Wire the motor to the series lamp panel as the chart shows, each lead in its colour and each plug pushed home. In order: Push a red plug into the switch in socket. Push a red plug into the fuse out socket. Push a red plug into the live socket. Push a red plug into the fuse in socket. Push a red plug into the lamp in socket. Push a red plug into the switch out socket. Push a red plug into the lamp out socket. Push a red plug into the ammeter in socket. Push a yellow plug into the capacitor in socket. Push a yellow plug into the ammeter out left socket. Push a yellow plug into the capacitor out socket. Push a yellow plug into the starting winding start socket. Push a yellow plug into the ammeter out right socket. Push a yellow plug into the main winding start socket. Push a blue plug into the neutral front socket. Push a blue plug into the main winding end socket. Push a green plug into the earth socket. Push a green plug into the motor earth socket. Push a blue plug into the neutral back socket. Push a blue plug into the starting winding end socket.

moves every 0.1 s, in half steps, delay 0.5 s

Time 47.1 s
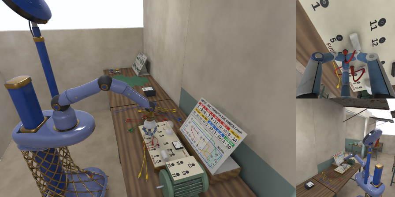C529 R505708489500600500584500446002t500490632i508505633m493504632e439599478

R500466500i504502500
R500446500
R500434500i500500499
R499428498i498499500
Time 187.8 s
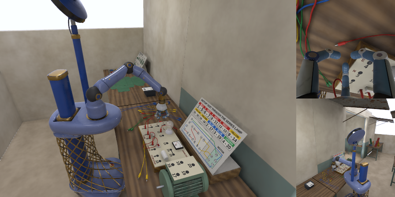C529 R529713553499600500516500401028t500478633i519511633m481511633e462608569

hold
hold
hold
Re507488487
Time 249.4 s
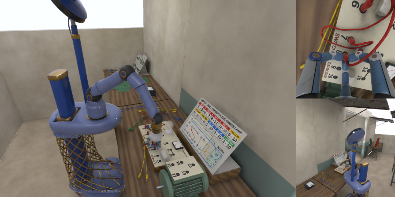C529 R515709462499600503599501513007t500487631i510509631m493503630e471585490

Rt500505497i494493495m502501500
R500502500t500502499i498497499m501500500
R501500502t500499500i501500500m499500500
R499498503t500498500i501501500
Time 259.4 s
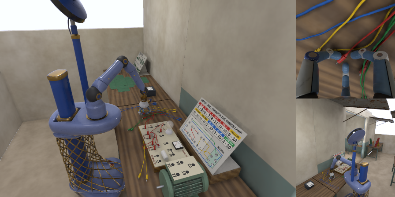C529 R491725587500600503530503405027t500479632i519511632m481511633e450594571

Rt500510494i485492489m515492488
Rt500516491i479488482m521488482
Rt500516490i479487481m519487482
Rt500512494i486493490m512491491
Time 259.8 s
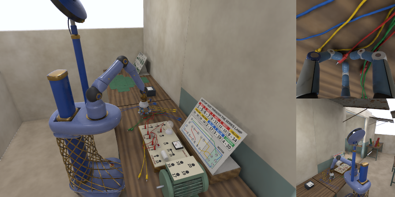C529 R490725587500600503530503405017t500485631i515509633m485508633e450594571

R498510496t500509496i486494491
R499506498t500510496i485493490m513491491
R499500498m513490490
R499490498i486494491m512491491
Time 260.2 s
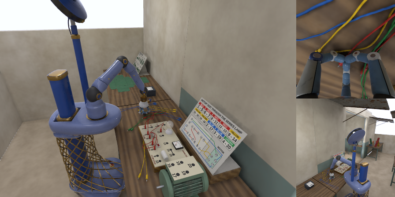C529 R490726587500600502530501405000t500492626i507502626m495505625e449595572

R499464498t500497504i501503504m496500504
R500440500t500496504i502503504m495501504
R500440500t500497503m495501504
R500456500
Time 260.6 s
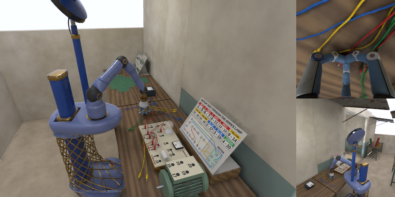C529 R490726587500600501530500405000t500493627i507502627m496505627e449595572

R500476500i501501501
hold
R500498500
hold
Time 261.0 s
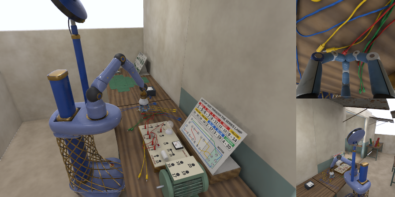C529 R490717587501600500530500405003t500490632i508504632m492505631e445590571

R500500500t500497500i502502500m497501500
R496504500t500492500i507504500m493504500
R491506500t500489500i509505500m491505500
R489508501
R489510501m496503500
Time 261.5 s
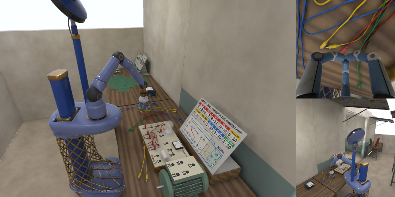C529 R490712587500600500530500405005t500489632i509505633m491505633e442586570

R491510500i502501500
R496508500
R497504499
hold
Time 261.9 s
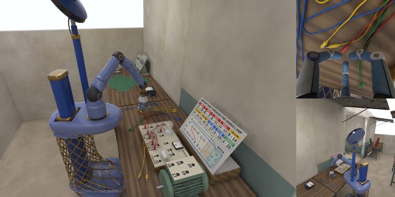C529 R489713587500600500530500405024t500479632i517510633m483510633e442586570

hold
R500500500
hold
hold
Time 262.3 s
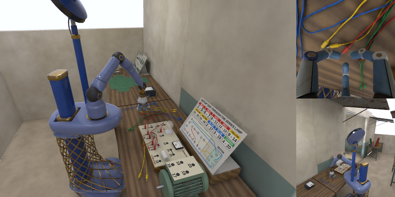C529 R487715587500600500530500405028t500478632i519511633m481511633e442587570

R503510496500498500500
R506524494500496500500
R509536491501496502500
R509544491501494502500
R507540492
R502530499500498500500
R500518504
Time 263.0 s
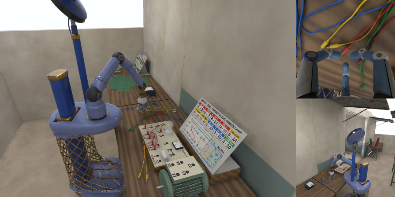C529 R488717586500600500531500405028t500478632i519511633m481511633e444588571

R498512510
R498512513t500498503
R495510512t500497504
R495512503t500495505
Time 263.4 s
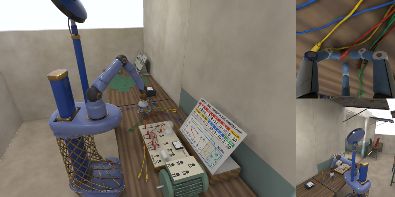C529 R489725585499600500534500406028t500478632i519511633m481511633e449594571

R495514498t500493506
R495516496t500492506
R495516496t500491507
Rt500491507
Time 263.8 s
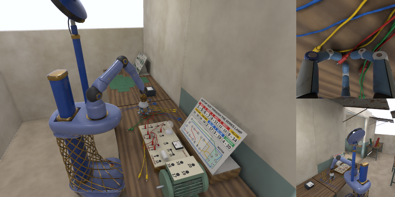C529 R490726587499600501534501406025t500482629i519511633m481511633e449595572

Rt500490507
Rt500490507
Rt500490507
Rt500490507
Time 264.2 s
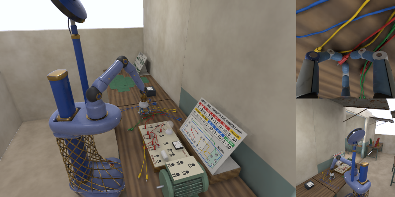C529 R490726587499600502534502406025t500482630i519511633m481511633e450594571

Rt500490507
Rt500489507
hold
Rt500489507
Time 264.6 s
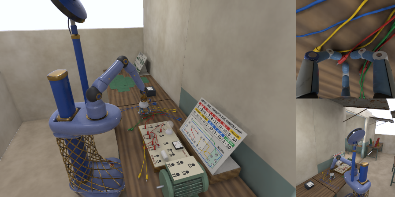C529 R490726586499600502534503406027t500480631i519511633m481511633e451594570

Rt500496505i498499500m502499500
R491516500t500506502i493496500m507496500
R493514499t500503501i496498499m504497499
Rt500505497i491495494m509495494
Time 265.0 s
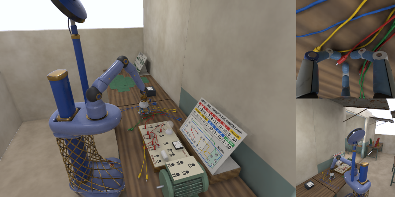C529 R490726586499600503533503406027t500479632i519511633m481511633e451594570

R495512498495498498500t500511494i483490487m516490487
R495510498t500516490i478487480m522487480
Ri480488482m519486482
Rt500515490i484491487m513487488
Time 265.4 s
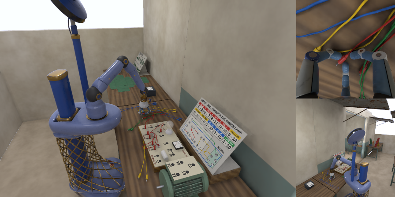C529 R490726587499600503533503406019t500484631i515509633m485509633e450594571

Rt500513492i486493490m511488491
R497500499t500515491i485492488m513487489
R497498499i485492488m512488489
R498492501t500514491i486493489m511488490
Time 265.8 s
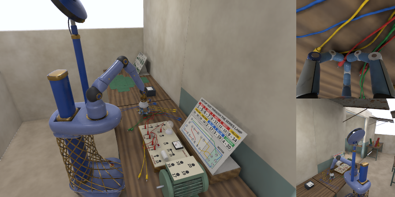C529 R489727586499600501534501406003t500488629i507503627m496508626e450595572

R498482501t500512493i488494491m509489492
R500460500t500510494i491495494m506491495
R502440499t500507496i495497497m502493498
R500440500t500506497i496498498m501494499
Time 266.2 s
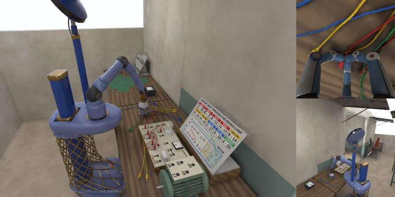C529 R489727586500600500534500406003t500488631i507503629m496508628e449595572

R499454498
R500474500t500505498i498499499m500495500
R500490500t500504498i499499499m500496500
Ri500500499m499496500
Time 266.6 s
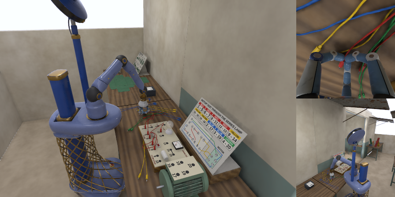C529 R489722586500600500534500406003t500488632i506503630m496508629e447592571

R500500500t500504498
R500502500t500503498i499500500
R506520503i500500501m499497500
R513540507i501500501
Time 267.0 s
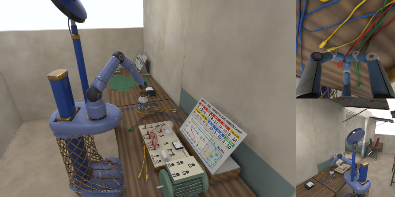C529 R489712586500600500534500406004t500488633i507504631m494507631e443585569

R515554508t500502499
R514560509m499498500
R509546504
R504524503
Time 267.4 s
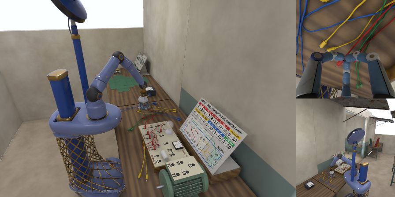C529 R489713586500600500534500406004t500488633i507505631m493507632e444587569

R500508500
hold
hold
hold
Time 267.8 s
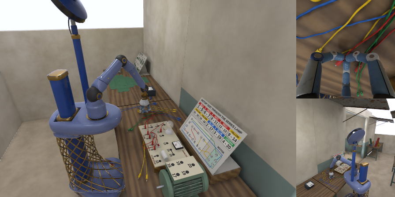C529 R492724588499600499534500406005t500488633i507505632m492507632e449596573

Rt500501499i502500501m499498500
Rt500497500i506503501m495500501
Rt500491500i510505501m491503500
Rt500490501i511506501m489504501
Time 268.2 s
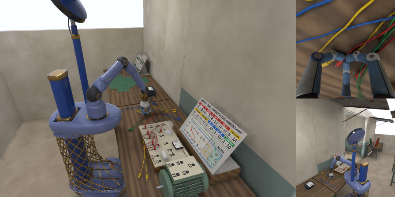C529 R492726588500600500534500406005t500488633i507505632m492507632e450596573

Rt500491500
Rt500493500i504502500
hold
Rt500497501
hold
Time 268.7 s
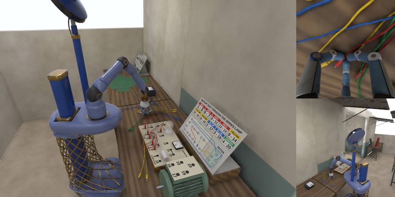C529 R492726588500600500534500406016t500484632i514508632m486508632e450597573

Rt500499501
Rt500500501
hold
Rt500501501
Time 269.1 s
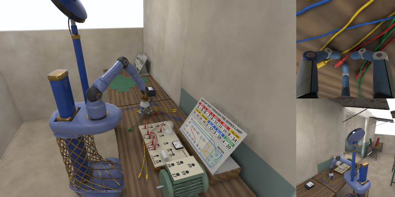C529 R492726588500600500534500406030t500476632i519511632m481511633e450597573

hold
R500496500t500501501
R502486499t500501501
R500472500t500501500
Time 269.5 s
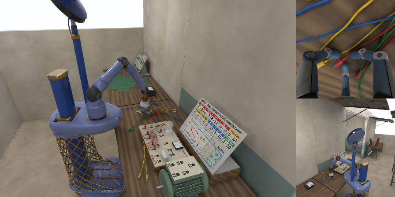C529 R492726588500600500534500406030t500476632i519511632m481511633e450596573

R500456500
R500454500
R500464500
R500478500
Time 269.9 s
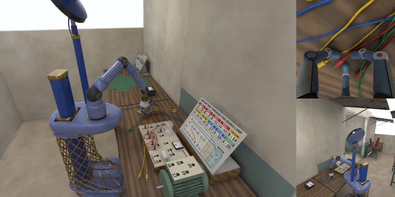C529 R492726588500600500534500406029t500477633i519511632m481511633e449596572

R500488500
hold
hold
hold
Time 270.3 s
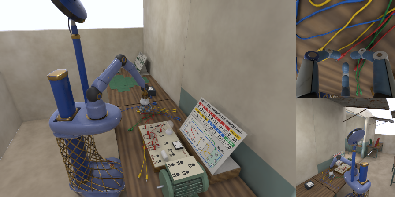C529 R493718588500600500534500406029t500478633i519511632m481511633e447591571

hold
R495498498499500498500
R492496498
R489496497
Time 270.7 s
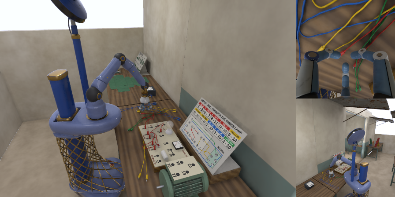C529 R492715588500600500534500406029t500478633i519511632m481511633e445589570

R488498495
R489502497
R493504499
hold
hold
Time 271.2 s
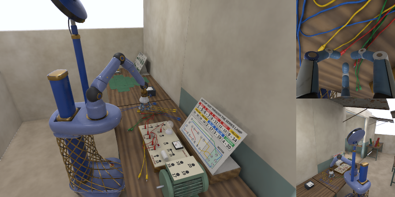C529 R491714588500600500534500406029t500478633i519511632m481511633e444588570

hold
hold
hold
R497498499500506500500
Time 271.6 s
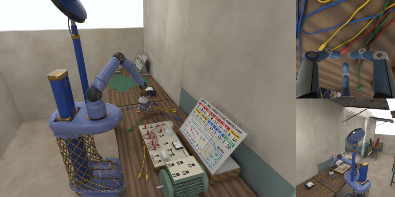C529 R490715587500600500534499406029t500478633i519511632m481511633e443587570

R495498498500512500500
R489496497500522500500
R486494496500530500500
R486496499500530500500
R488502499500526500500
R493506499500516500500
R497506499500508500500
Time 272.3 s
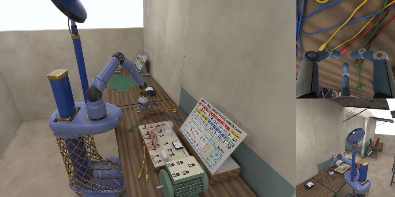C529 R489715587500600500528500404029t500478633i519511632m481511633e442587571

hold
hold
R500500500
hold
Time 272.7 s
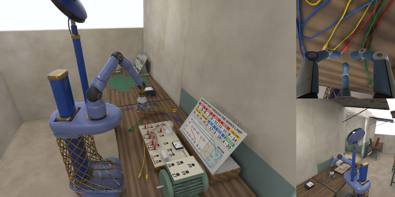C529 R486715587500600500508500400029t500478633i519511632m481511633e440587572

hold
R504510498
R507524496
R509536495503502501500
R511542494
R509540495
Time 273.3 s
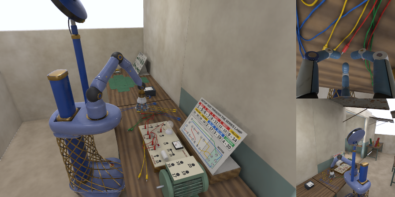C529 R486715587500600500506500400029t500478633i519511632m481511633e440587572

R506532499
R501518502
R501506502
R499502503
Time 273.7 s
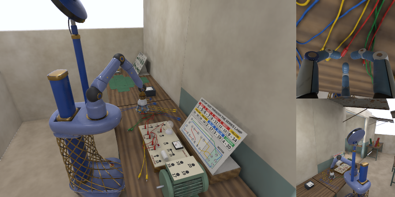C529 R488722586500600501505501400029t500478633i519511632m481511633e445592573

R500502504
R499504503
R500506500
R500506500t500498501
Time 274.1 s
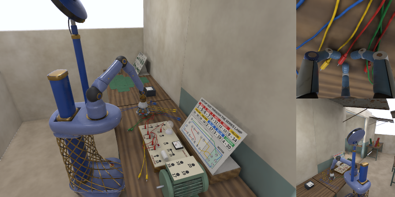C529 R488727586500600501505501400028t500478633i519511632m481511633e447595573

R500508500
Ri500500501
Rt500498502m500500501
hold
